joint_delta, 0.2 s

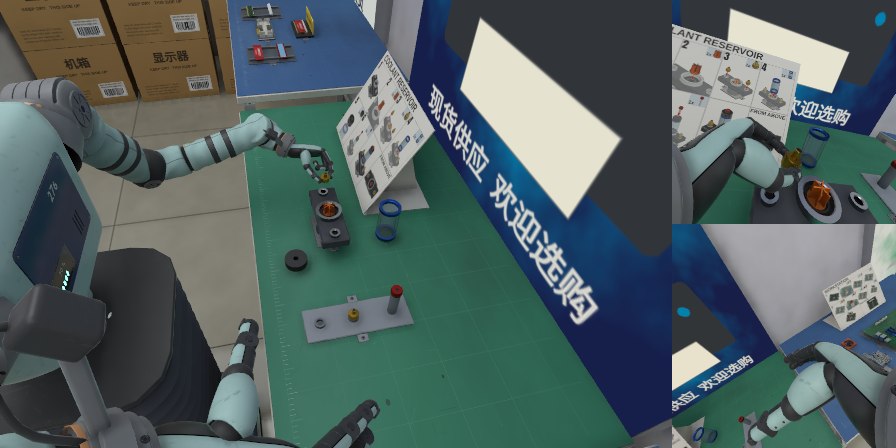R joints -3 93 54 129 -109 90 -89, 363 -303 528, 44 75 -48, 71 -63 -33, 81, tips 13 -10 103, 18 89 104, 3 90 105. L joints 9 31 15 86 100 -62 27, 508 342 132, 26 -84 -47, -96 -27 -4, 8, tips 13 -25 104, 13 -54 105, 5 -38 53. Torso joints 313. Base. Camera 352 -412 801, 17 65 -74, 98 -22 3

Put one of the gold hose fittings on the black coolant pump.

R500500500500500500500500 L510485527421602473436492t502483494i503517494m500500500 B500500500
